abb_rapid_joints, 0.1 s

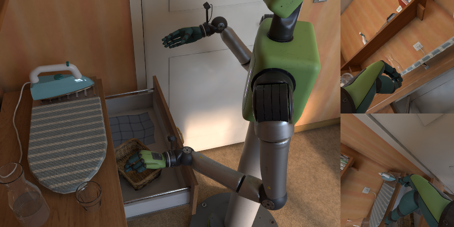R joints -6 24 26 139 59 -67 85, 452 -254 484, 47 87 -13, 81 -49 -31, 96, tips 15 -12 123, 21 106 124, 4 106 125, -13 107 122, -28 104 102. L joints -16 11 -15 110 -86 -47 91, 489 282 245, 73 40 -56, -49 -27 -83, 0, tips 15 -45 124, 24 -53 125, 7 -54 126, -10 -40 61, -21 -40 55. Camera 171 916 1175, 18 -71 -68, -97 -25 0
T_ROB_R: MoveAbsJ [-6.3,24.4,25.6,138.8,59.1,-66.7,85.2], vmax, fine, tool0;
T_ROB_R: g_MoveTo 96.0;
T_ROB_R: Set_thumb [14.9,-12.0,123.1];
T_ROB_R: Set_index [21.1,105.6,124.2];
T_ROB_R: Set_middle [3.9,106.3,125.3];
T_ROB_R: Set_ring [-12.6,106.7,121.6];
T_ROB_R: Set_little [-28.2,104.3,102.2];
T_ROB_L: MoveAbsJ [-15.8,11.5,-15.2,110.2,-86.1,-46.9,90.8], vmax, fine, tool0;
T_ROB_L: g_MoveTo 0.0;
T_ROB_L: Set_thumb [15.1,-44.5,123.9];
T_ROB_L: Set_index [23.9,-53.2,125.4];
T_ROB_L: Set_middle [6.5,-53.5,125.5];
T_ROB_L: Set_ring [-9.5,-40.5,60.5];
T_ROB_L: Set_little [-20.9,-40.4,54.7];

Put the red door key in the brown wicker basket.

T_ROB_R: MoveAbsJ [-6.3,24.4,25.6,138.8,59.0,-66.8,85.2], vmax, fine, tool0;
T_ROB_L: MoveAbsJ [-17.0,11.2,-15.4,112.4,-85.7,-47.2,89.3], vmax, fine, tool0;
T_ROB_L: Set_thumb [15.8,-48.1,122.6];
T_ROB_L: Set_index [23.5,-51.7,124.9];
T_ROB_L: Set_middle [6.4,-52.0,124.9];
T_ROB_L: Set_ring [-9.6,-41.2,59.8];
T_ROB_L: Set_little [-20.8,-40.6,53.9];
